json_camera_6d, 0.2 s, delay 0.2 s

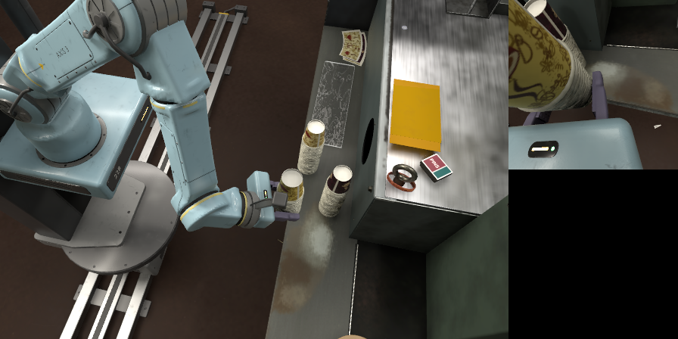R 76 90 719, 88 15 44, 10 87 -49, 51. Camera 813, -2 -49 -87
{"arm": {"position": [0.076, 0.090, 0.719], "rotation": [0.457, -0.478, -0.750, 0.101, 0.866, -0.490], "gripper": 0.051}}

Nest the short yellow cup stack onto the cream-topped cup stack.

{"arm": {"position": [0.062, -0.009, 0.723], "rotation": [0.458, -0.454, -0.764, 0.045, 0.870, -0.490], "gripper": 0.045}}
